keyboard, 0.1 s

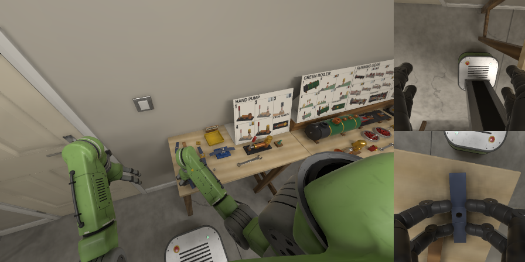R -42 773 293, 0 100 0, -88 0 -47, 14, tips 18 -16 130, 18 15 130, -18 15 131, -18 -15 131. L -322 602 211, 0 100 0, 95 0 30, 126, tips 18 74 147, 18 -74 147, -18 -74 147, -18 74 147. Base. Camera 781, 0 77 64, 100 0 0

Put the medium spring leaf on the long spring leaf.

R> d8 r13 w7 q4 x14
